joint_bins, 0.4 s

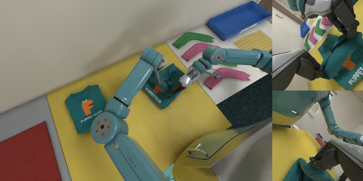R joints 63 43 -67 113 103 -49 -53, 397 -27 131, 4 38 -92, -20 91 36, 2, tips 13 36 125, 17 53 126, 4 53 126. L joints 79 19 -72 88 67 -69 -19, 545 5 130, 19 18 -97, -20 97 14, 0, tips 14 -34 125, 21 -49 125, 5 -49 125. Torso joints 269. Base. Camera 281 262 722, 33 -19 -92, -48 -88 0

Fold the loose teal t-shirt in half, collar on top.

119 137 135 122 144 124 105 0 128 128 128 128 128 128 128 128 128 131 114 120 114 124 132 131 0 128 128 128 128 128 128 128 128 128 129 128 128 128
